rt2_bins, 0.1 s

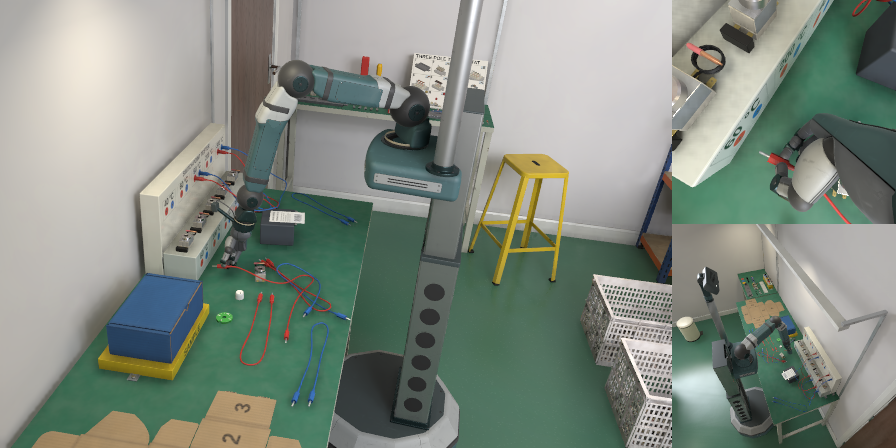R 516 266 831, 20 67 -71, 2 -73 -68, 0, tips 17 35 107, 19 55 109, 7 45 62. Base. Camera -49 1718 1824, 15 -87 -47, -97 -21 8

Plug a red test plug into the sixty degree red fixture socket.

0 130 128 128 129 127 126 255 128 128 128 128 128 128 128 128 128 128 128 128
